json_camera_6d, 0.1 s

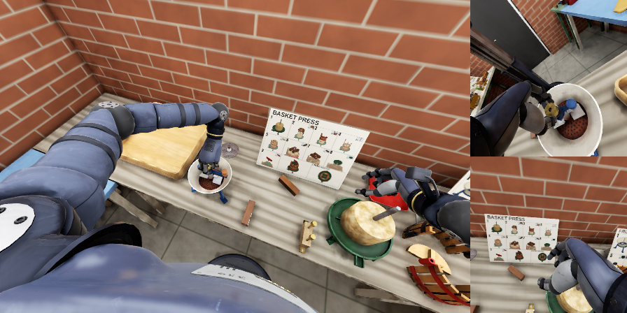R 374 80 516, -39 24 89, 63 -64 45, 27, tips 15 18 125, 15 76 125, 6 44 74, -10 40 66, -21 39 60. L -107 38 722, 0 57 82, 33 -77 54, 22, tips 14 -29 124, 24 -67 125, 5 -65 124, -10 -41 58, -21 -41 52. Base. Head 17 55. Camera 1568, 0 -57 -82
{"right": {"position": [0.374, 0.080, 0.516], "rotation": [-0.674, -0.732, -0.099, 0.627, -0.637, 0.448], "gripper": 0.027, "thumb": [0.015, 0.018, 0.125], "index": [0.015, 0.076, 0.125], "middle": [0.006, 0.044, 0.074], "ring": [-0.010, 0.040, 0.066], "little": [-0.021, 0.039, 0.060]}, "left": {"position": [-0.107, 0.038, 0.722], "rotation": [-0.945, -0.268, 0.187, 0.327, -0.773, 0.543], "gripper": 0.022, "thumb": [0.014, -0.029, 0.124], "index": [0.024, -0.067, 0.125], "middle": [0.005, -0.065, 0.124], "ring": [-0.010, -0.041, 0.058], "little": [-0.021, -0.041, 0.052]}, "base": [0.000, 0.000, 0.000], "head": [0.297, 0.959]}

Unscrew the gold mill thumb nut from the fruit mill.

{"right": {"position": [0.374, 0.080, 0.516], "rotation": [-0.674, -0.732, -0.099, 0.627, -0.638, 0.448], "gripper": 0.027, "thumb": [0.015, 0.018, 0.125], "index": [0.015, 0.076, 0.125], "middle": [0.006, 0.043, 0.075], "ring": [-0.010, 0.040, 0.066], "little": [-0.021, 0.039, 0.059]}, "left": {"position": [-0.109, 0.039, 0.721], "rotation": [-0.992, 0.106, -0.075, -0.129, -0.811, 0.570], "gripper": 0.007, "thumb": [0.020, -0.067, 0.106], "index": [0.021, -0.046, 0.117], "middle": [0.005, -0.049, 0.117], "ring": [-0.011, -0.042, 0.057], "little": [-0.021, -0.041, 0.052]}, "base": [0.000, 0.000, 0.000], "head": [0.298, 0.959]}
